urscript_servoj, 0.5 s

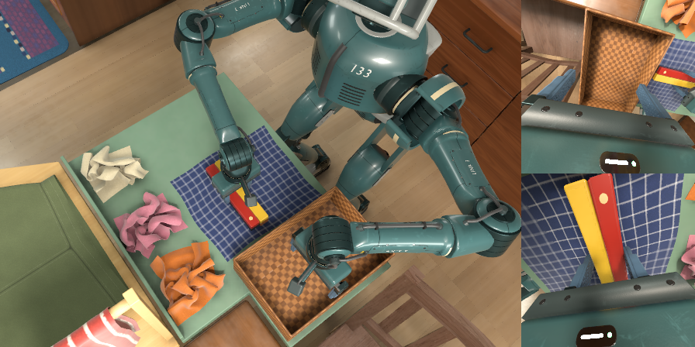R joints 98 6 -104 85 -81 78 -13, 445 38 33, 0 0 -100, 100 0 0, 53. L joints 128 56 -114 93 111 -97 34, 460 328 205, 0 0 -100, 0 -100 0, 110. Torso joints 246. Base. Camera 734 437 1212, -28 -31 -91, -79 61 4
servoj([1.7094, 0.1085, -1.8081, 1.4775, -1.4079, 1.3659, -0.2329]) # right
rq_move(132) # right
servoj([2.2322, 0.9838, -1.9965, 1.6256, 1.9291, -1.6923, 0.5875]) # left
rq_move(0) # left
set_torso([0.246])
set_base([0.000, 0.000, 0.0000])

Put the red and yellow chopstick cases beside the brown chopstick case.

servoj([1.7058, 0.1083, -1.8096, 1.4763, -1.4106, 1.3630, -0.2334]) # right
rq_move(146) # right
